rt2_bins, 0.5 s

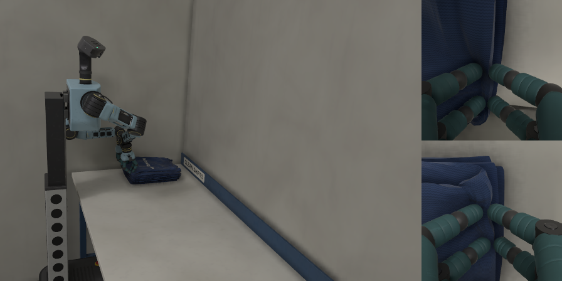R 329 133 880, 16 5 -99, -99 -3 -16, 3, tips 18 -15 129, 19 4 129, -19 9 129, -19 -9 129. L 322 294 880, 16 7 -99, -99 -3 -16, 5, tips 18 5 129, 19 -16 129, -19 -14 130, -19 3 130. Base. Camera -146 -2070 1750, 40 87 -27, 91 -40 9

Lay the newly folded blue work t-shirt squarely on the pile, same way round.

0 124 128 128 128 128 128 130 128 116 129 128 140 129 128 138 129 128 117 129 123 128 128 128 128 128 140 128 139 128 128 119 129 128 118 129 128 141 129 128 128 128
